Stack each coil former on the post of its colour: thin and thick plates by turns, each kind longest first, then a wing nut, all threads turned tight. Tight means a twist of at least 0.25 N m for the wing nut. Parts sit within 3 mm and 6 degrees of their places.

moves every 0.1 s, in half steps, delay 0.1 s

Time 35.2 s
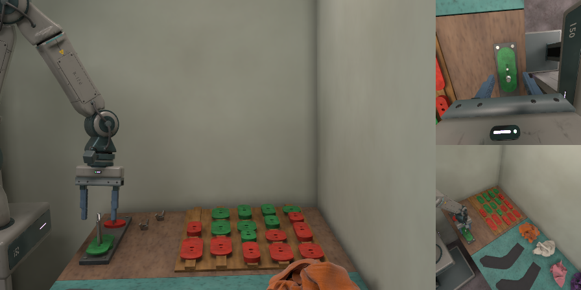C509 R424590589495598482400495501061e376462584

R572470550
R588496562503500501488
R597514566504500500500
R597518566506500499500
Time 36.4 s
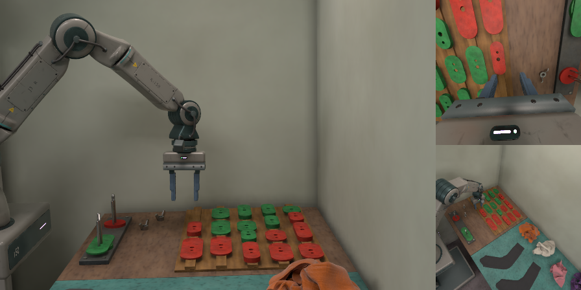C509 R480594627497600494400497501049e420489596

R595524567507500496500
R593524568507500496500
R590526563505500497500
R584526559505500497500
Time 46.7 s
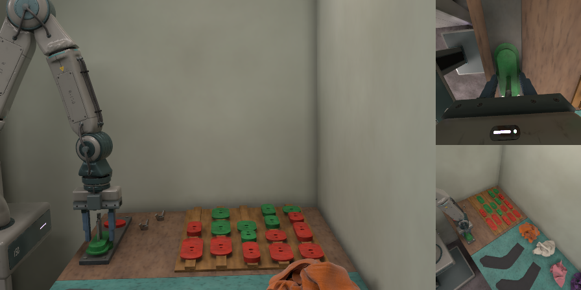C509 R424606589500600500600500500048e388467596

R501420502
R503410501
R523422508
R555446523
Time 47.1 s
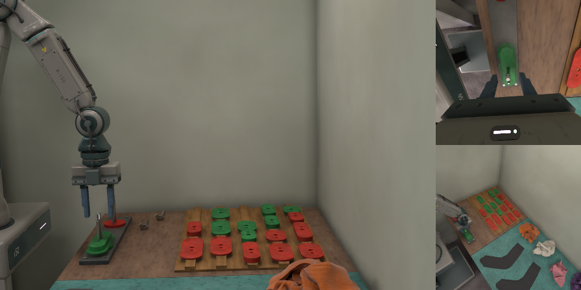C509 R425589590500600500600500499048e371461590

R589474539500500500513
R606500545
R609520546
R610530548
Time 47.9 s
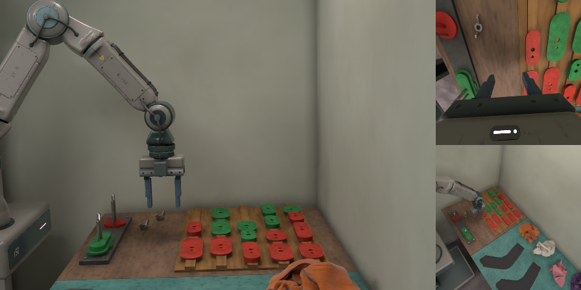C509 R468594607500600500600500499061e402477608

R605536544
R600536544
R590536538
R580534532
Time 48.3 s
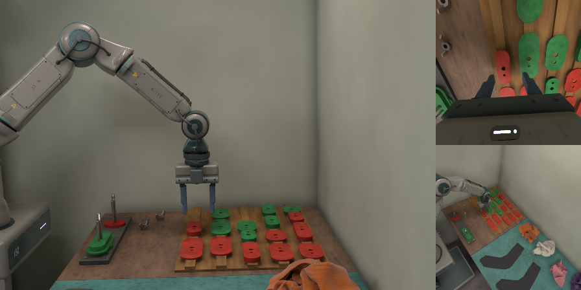C509 R489601616500600500600500498061e417492614

R562528526
R539520518
R521512509
hold
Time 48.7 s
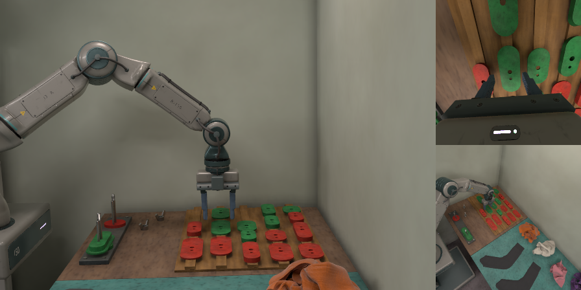C509 R498606620500600500600500498061e424501616

hold
hold
hold
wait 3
R502506499
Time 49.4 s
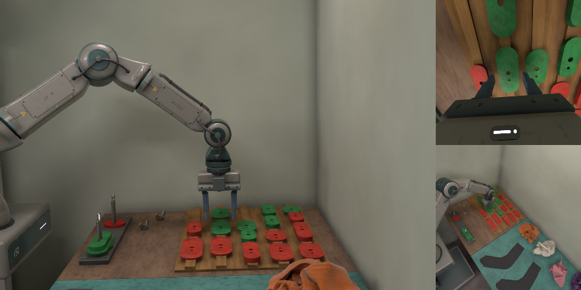C509 R498606620500600500600500498061e424501616

R502512499
R500524500500498500500
R498530501
R500530500
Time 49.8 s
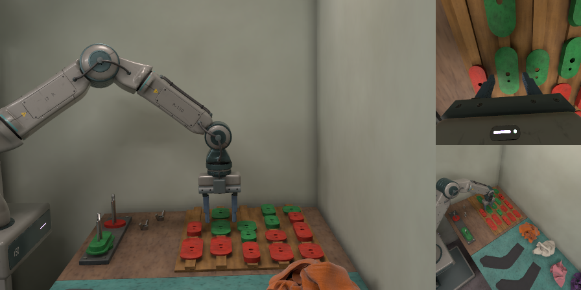C509 R498610620500600500600500499061e425503616

R500520500
hold
hold
hold
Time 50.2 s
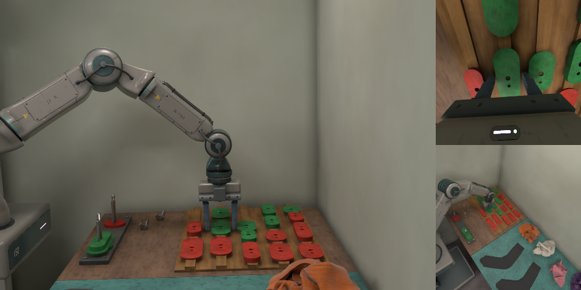C509 R498613620500600500600500499061e426505616

R500500500500500500481
hold
hold
hold
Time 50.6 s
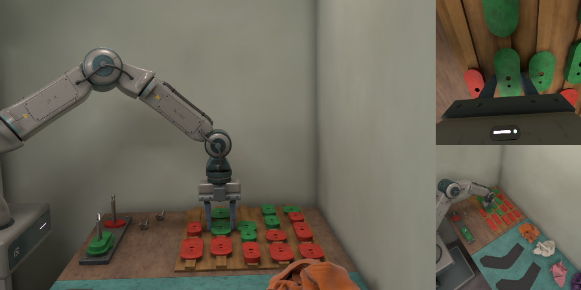C509 R498613620500600500600500499051e426505616

R500496500
R500488500
R497470499
R490452494
R474442485
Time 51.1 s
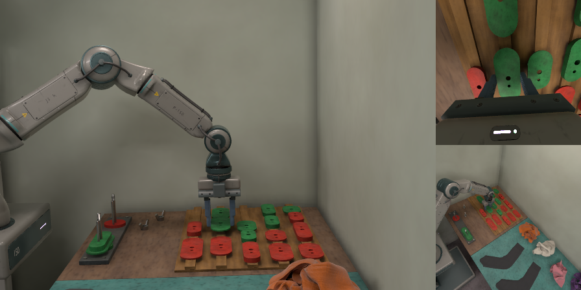C509 R498608620500600500600500499052e424501616

R454444473
R435452462
R420460452
R411468448
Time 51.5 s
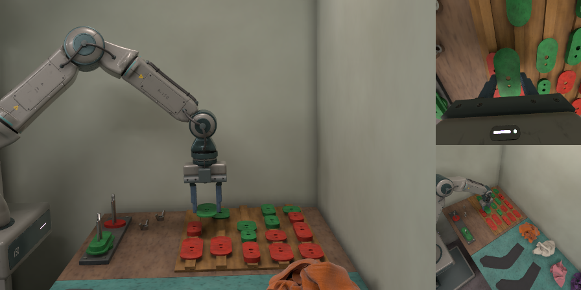C509 R485598613501600500600499499052e413487612

R407472445
R405474444
R405474444
R405476444
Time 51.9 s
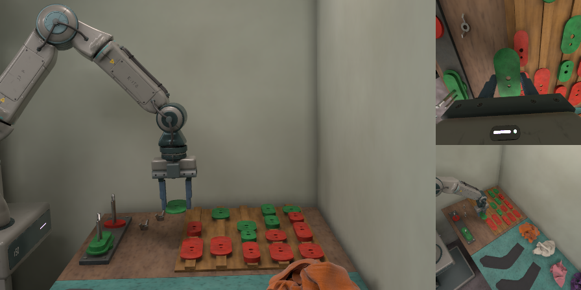C509 R465592601501600500600499499052e400475604

R408476447
R417480451
R431486460
R450494470
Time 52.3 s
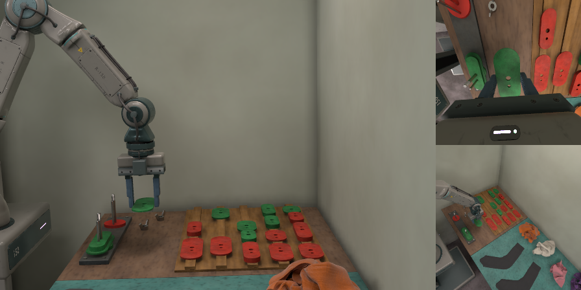C509 R448588592501600500600499499052e386467597

R467498481
R481498490
hold
R499500498
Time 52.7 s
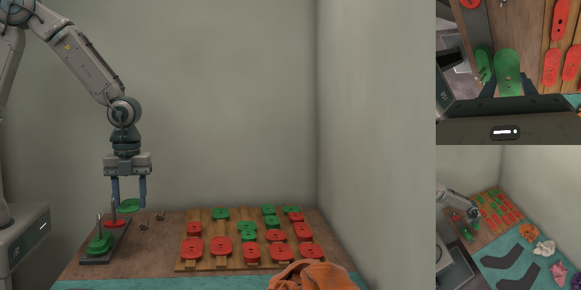C509 R443588589500600500600500499052e383465595

hold
hold
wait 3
R493500499
R486500499
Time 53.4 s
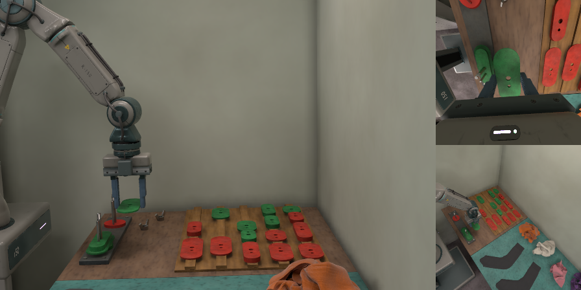C509 R443588589500600500600500499052e383465595

R472502499
R459502499
R447504499
R443504499
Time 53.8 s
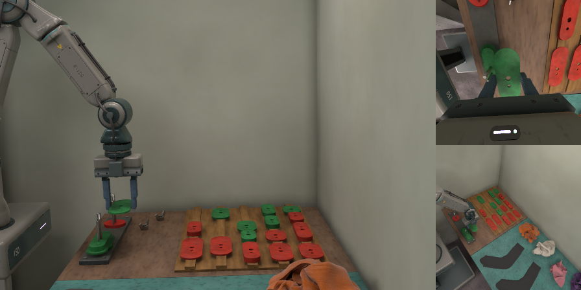C509 R435588589501600500600499499052e377463593

R445504500
R453502500499502503500
R465502498
R478502501
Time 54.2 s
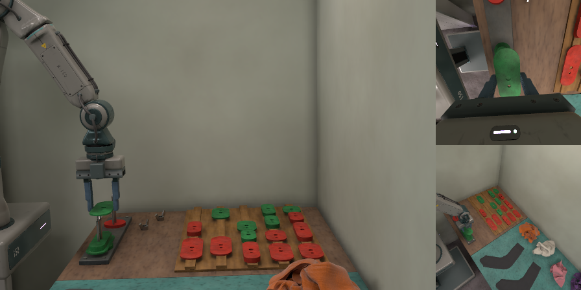C509 R425589589500600500600500499052e371461590

R488506499
R496510500
R500512500
R502510499
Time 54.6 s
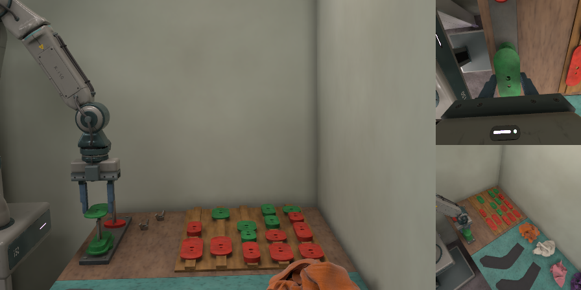C509 R424591589499600500600501499052e372462590

R500506500
R500504500
hold
hold
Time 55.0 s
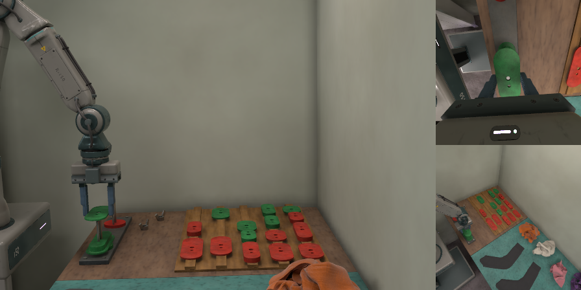C509 R424592589499600500600501499052e373462591

hold
R500504500
R500512500
R500526500
R500538500
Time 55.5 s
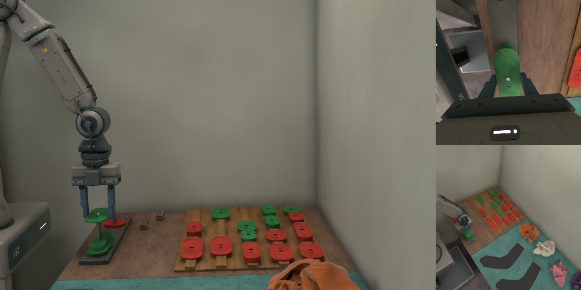C509 R424595589499600500600501499052e376463592

R501544497499500498500
R499546498
R500542500
R502538499
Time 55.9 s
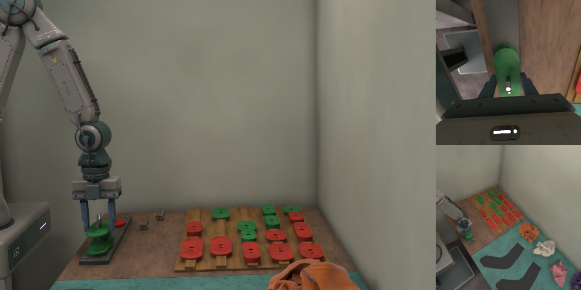C509 R424604589500600500600500499052e386466595

R500526500
R500516500
hold
hold
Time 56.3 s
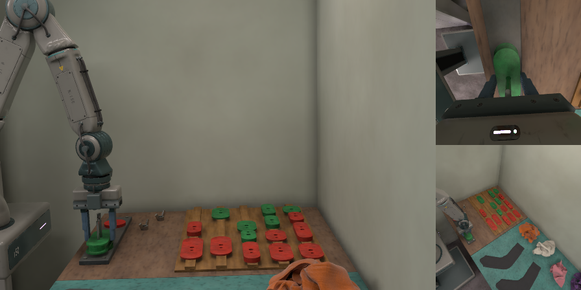C509 R424608589500600500600500499052e390468596

hold
R500502500500500500510
hold
R500500500
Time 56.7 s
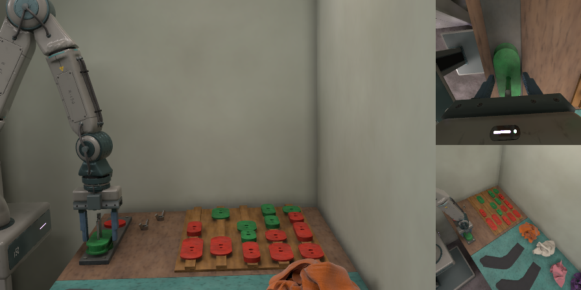C509 R424608589500600500600500499062e391468596

hold
R500498500
R500488500
R500474500
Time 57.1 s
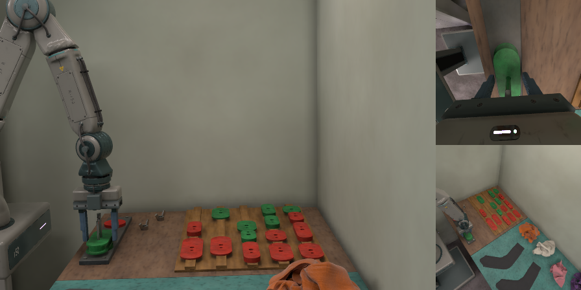C509 R424607589500600500600500499062e389468596

R500450500
R500428500
R504414503
R513414507
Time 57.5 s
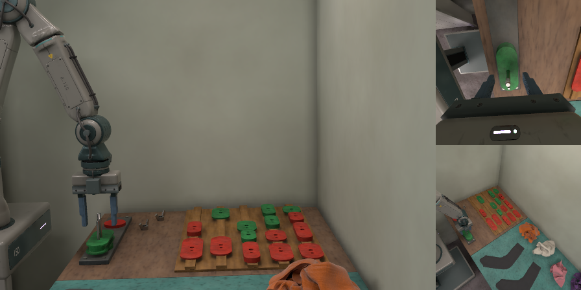C509 R424594589500600500600500499062e374462592

R548440526503500501500
R584470548507500501488
R605498562512500501500
R607510565515500499500
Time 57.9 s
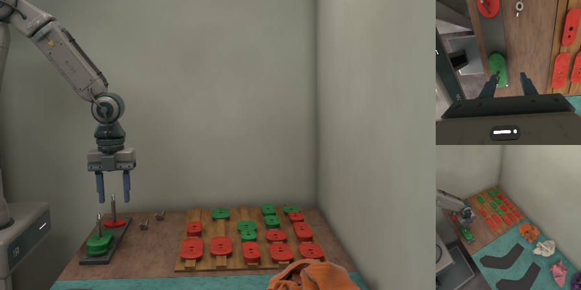C509 R439585597500600504600500499050e378463595

R606516563517500498500
R610518566519500497500
R610520566520500496500
R608520567522500495500
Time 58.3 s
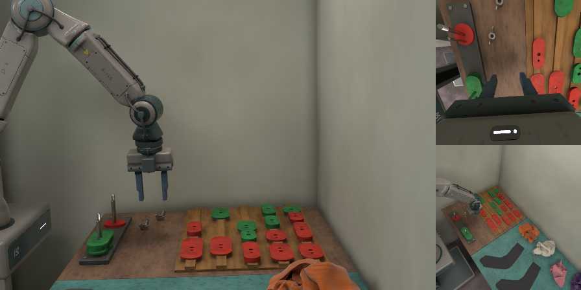C509 R461589610501599516600499499050e395472601

R607520565525498496500
R608520567525498496500
R610520566525500496500
R610520566525500496500
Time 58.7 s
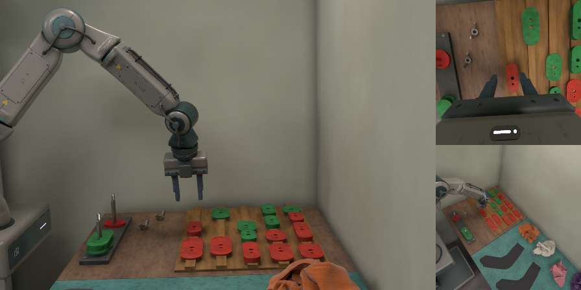C509 R484592624503595532600497499050e412483602

R609520564523500497500
R609520564523500497500
R608520567522500495500
R607520565520500496500
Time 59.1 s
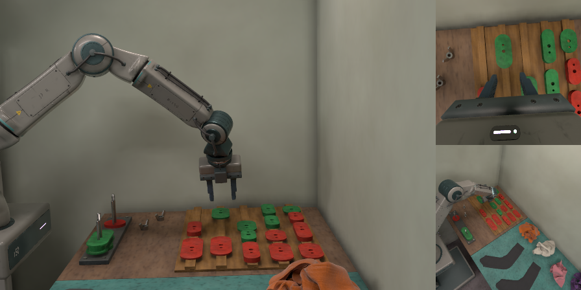C509 R506596637505588547600495499050e428500603

R605520562519500497500
R599524558514500497500
R587526549512502498500
R574528542508502498500
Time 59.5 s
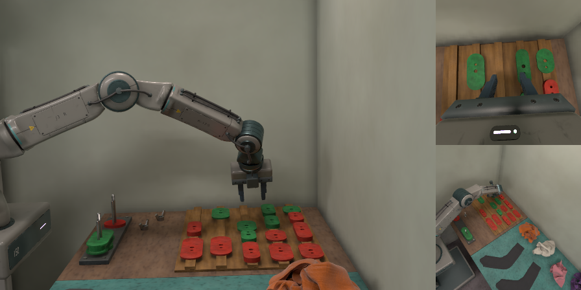C509 R526601649506583555600494499050e440525604

R554524528
R532518517
R514508509502500499500
R505504502502500499500
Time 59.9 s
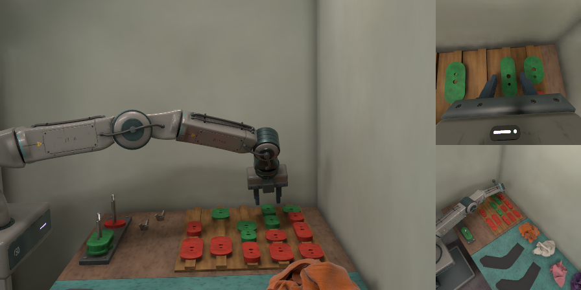C509 R534604653506582557600494499050e444544604

hold
hold
hold
R500500500
hold
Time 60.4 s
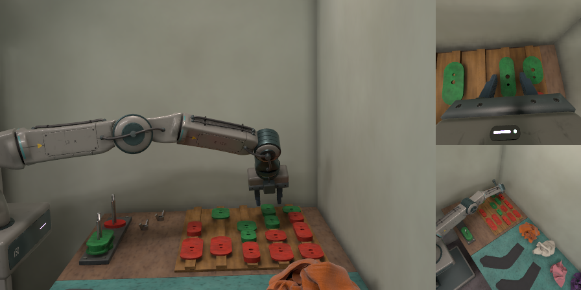C509 R534604653506582557600493498050e445544604

hold
R500504500
R500510500
R498520501500498500500
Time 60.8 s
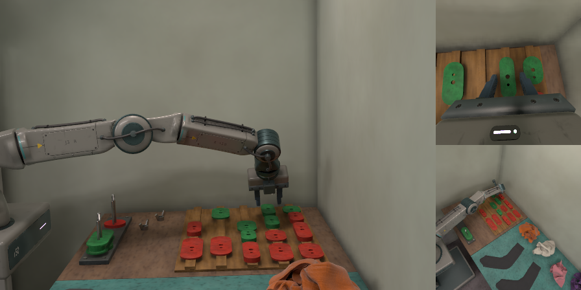C509 R534605653506582557600493498050e445545604

R498524501
R498522501
R498514501
R498508501
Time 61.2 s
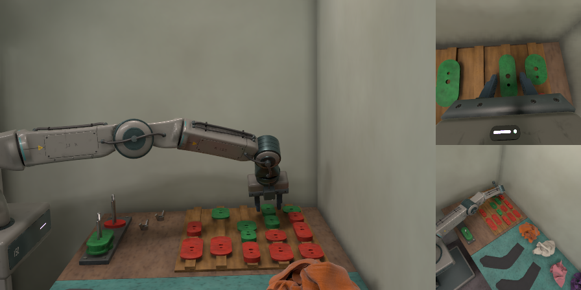C509 R534610653506582557600493499050e445548604

R500502500500500500479
hold
hold
hold
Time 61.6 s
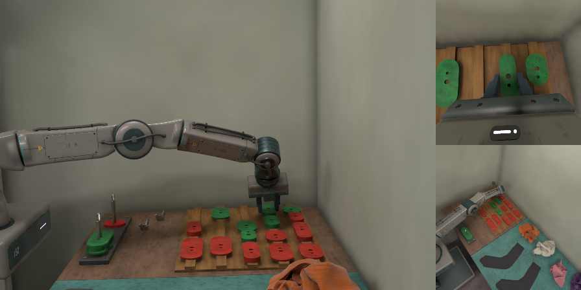C509 R534610653506582557600493499038e445548604

R500498500
R500490500
R497476499
R489456492
R478442484
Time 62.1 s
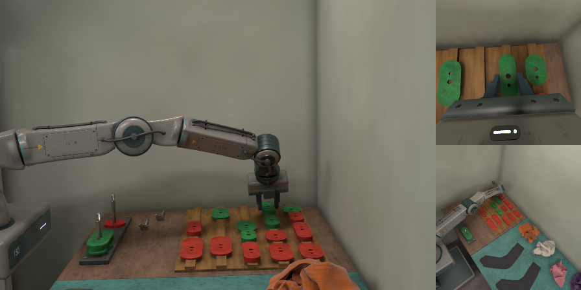C509 R533606653506582557600493499038e444542604

R460444467
R442456454e462368488
R422468444
R409478435
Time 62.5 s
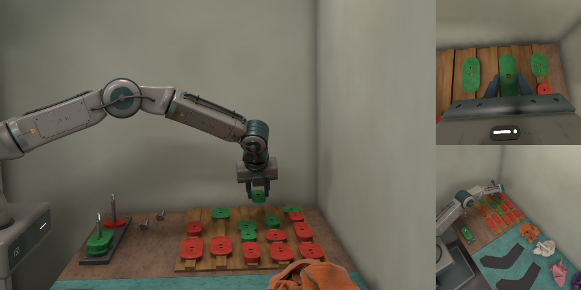C509 R522596645507582558600492499038e437515601

R401484428
R400486424
R399486425
R399488425
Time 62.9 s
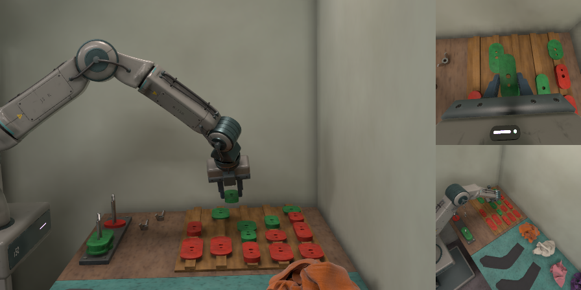C509 R501593630507582557600492499038e425494593

R399488425
R400488427
R400486427
R400486427
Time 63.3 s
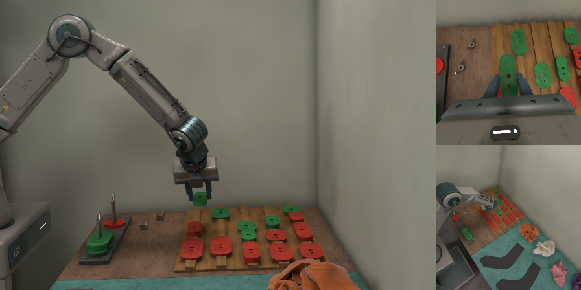C509 R480590616507582557600492499038e413481585

R400488427
R401488426
R401488426
R402488427
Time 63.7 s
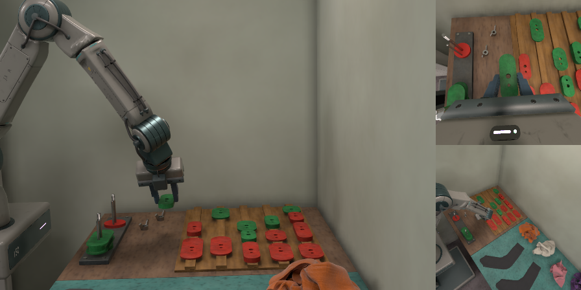C509 R459587601507582557600492499038e400472578

R413490435
R428492446
R449496459
R468498474
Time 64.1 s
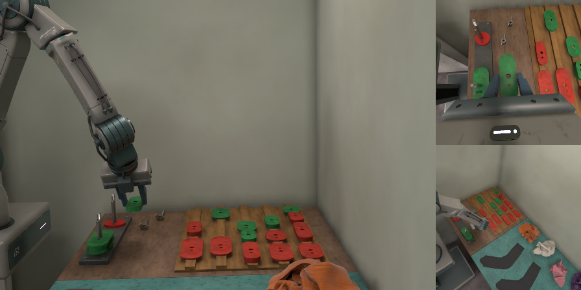C509 R443585590506582557600493500038e390468575

R484500488
R494500497
hold
hold
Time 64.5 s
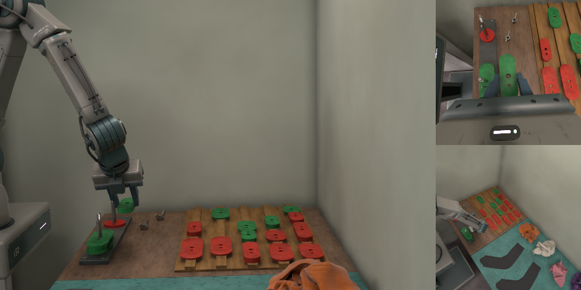C509 R441585588506582557600493500038e389467575

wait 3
R490500498
R479502500
R461502498500502500500
R447502499
R438502499
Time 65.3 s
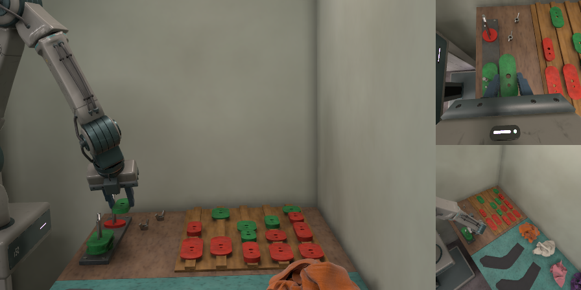C509 R436586588506582557600493499038e385465575

R439502501
R453502500
R470502500
R487506500
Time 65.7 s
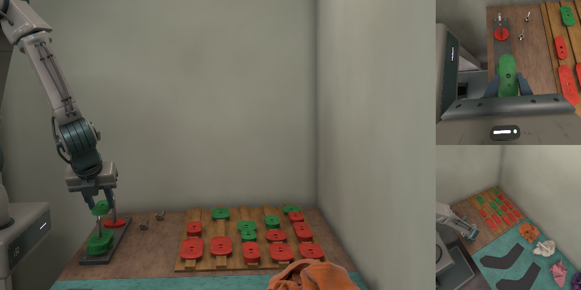C509 R425586588507582557600493499038e379463575

R496510500
R500512500
R500512500
hold
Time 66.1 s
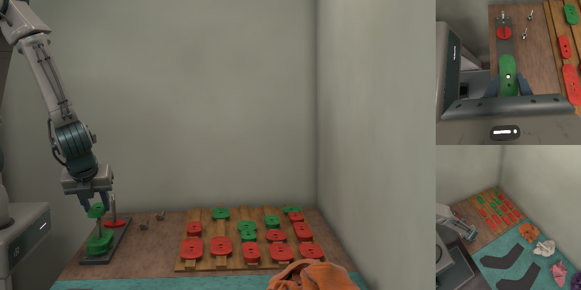C509 R424588588506582557600493499038e381464574

hold
hold
R500508500
R500520500
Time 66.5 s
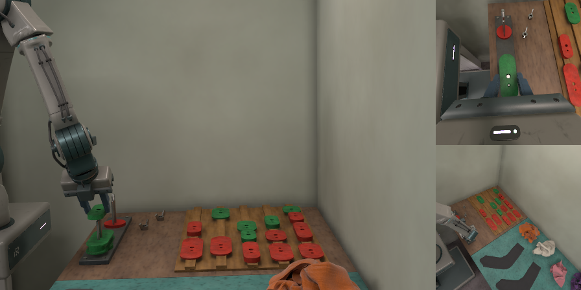C509 R423589589506582557600493499038e382465574

R500536500
R499548498
R499552498
R500550500
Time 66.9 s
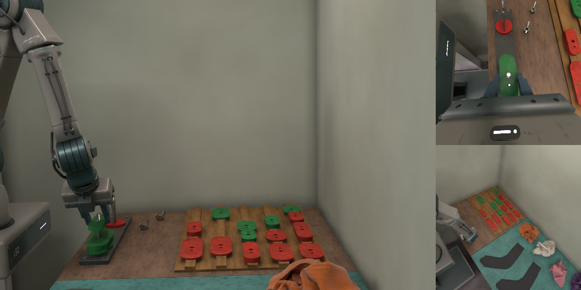C509 R424599588506581558600493499038e392469571

R500536500e540522494
R500522500
R500510500
hold
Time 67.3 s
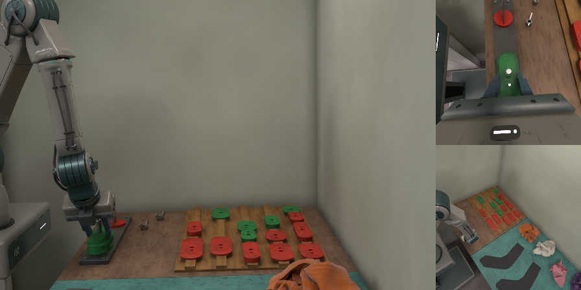C509 R424604589506581558600493499038e398472570

hold
R500500500
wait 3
R500500500500500500510
hold
hold
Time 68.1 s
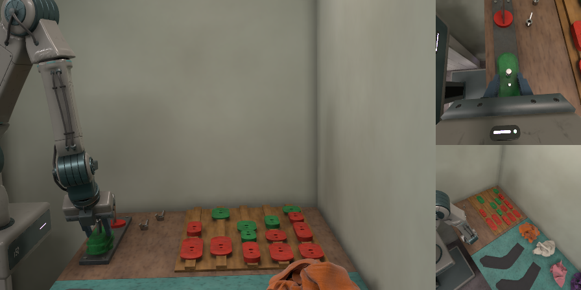C509 R424604589506581558600493499048e398472570

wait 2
R500492500
R500484500
R500462500
R500442500
